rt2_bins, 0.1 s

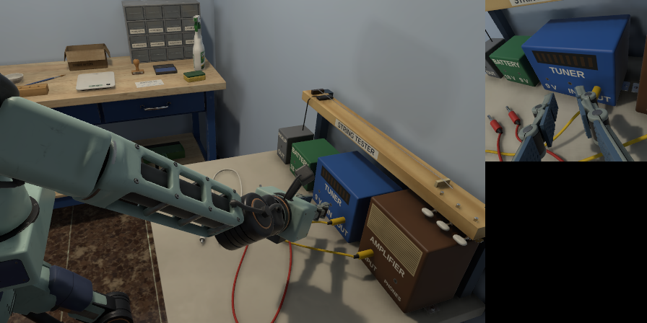R 625 -101 918, 72 52 -46, 57 -82 -2, 28. Camera 302 -615 1390, 26 81 -53, 95 -31 1

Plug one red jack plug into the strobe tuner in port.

0 126 138 128 128 128 141 204
